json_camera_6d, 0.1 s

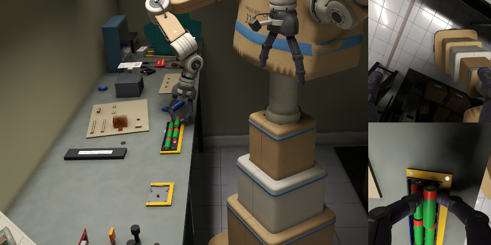R -25 -13 1552, -22 88 42, 97 23 4, 12, tips 0 -14 145, 0 15 146. L 236 -128 981, 8 88 46, -43 -39 81, 126, tips 0 75 146, 0 -74 147. Base. Camera 730, -8 -88 -46
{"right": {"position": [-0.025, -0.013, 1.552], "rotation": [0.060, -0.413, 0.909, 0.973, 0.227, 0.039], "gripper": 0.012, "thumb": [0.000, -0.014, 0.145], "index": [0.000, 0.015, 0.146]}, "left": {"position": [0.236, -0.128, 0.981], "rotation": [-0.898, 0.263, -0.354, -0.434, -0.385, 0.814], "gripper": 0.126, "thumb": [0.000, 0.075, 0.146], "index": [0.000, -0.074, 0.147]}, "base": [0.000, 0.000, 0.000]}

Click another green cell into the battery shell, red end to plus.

{"right": {"position": [-0.025, -0.016, 1.552], "rotation": [0.060, -0.413, 0.909, 0.973, 0.228, 0.039], "gripper": 0.000, "thumb": [0.000, -0.013, 0.145], "index": [0.000, 0.012, 0.145]}, "left": {"position": [0.236, -0.128, 0.981], "rotation": [-0.898, 0.262, -0.354, -0.434, -0.385, 0.815], "gripper": 0.126, "thumb": [0.000, 0.075, 0.146], "index": [0.000, -0.074, 0.147]}, "base": [0.000, 0.000, 0.000]}
